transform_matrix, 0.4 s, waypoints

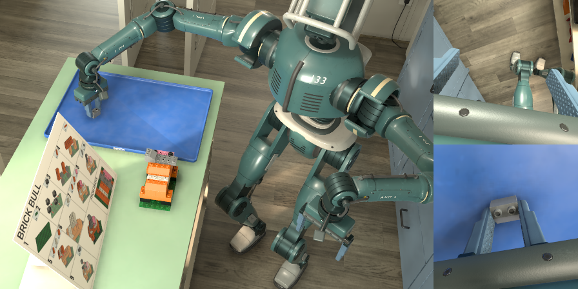R 431 -581 27, -1 -1 -100, 100 8 -1, 30. L 441 329 220, 0 0 -100, 0 -100 0, 110. Base. Camera 1202 553 1335, -54 -41 -74, -67 74 8
right matrix: -0.085 0.996 -0.009 0.431 0.996 0.085 -0.010 -0.581 -0.009 -0.010 -1.000 0.027; gripper: 0.030
left matrix: 1.000 0.001 0.000 0.441 0.001 -1.000 0.000 0.329 0.000 0.000 -1.000 0.220; gripper: 0.110
base: 0.000 0.000 0.000

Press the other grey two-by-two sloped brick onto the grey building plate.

right matrix: -0.133 0.991 -0.009 0.433 0.991 0.133 -0.011 -0.556 -0.009 -0.011 -1.000 0.101; gripper: 0.000
left matrix: 1.000 0.002 0.000 0.441 0.002 -1.000 -0.001 0.329 0.000 0.001 -1.000 0.220
